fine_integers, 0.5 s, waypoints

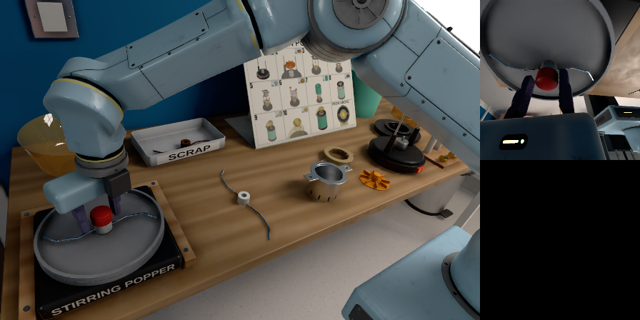R 460 508 80, 0 0 -100, 34 -94 0, 42. Camera 75 541 440, 67 -48 -57, -51 -85 11
46000,50849,7958,30919,5382,31,4179

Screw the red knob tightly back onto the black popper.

46049,51250,7924,30548,7102,-70,105
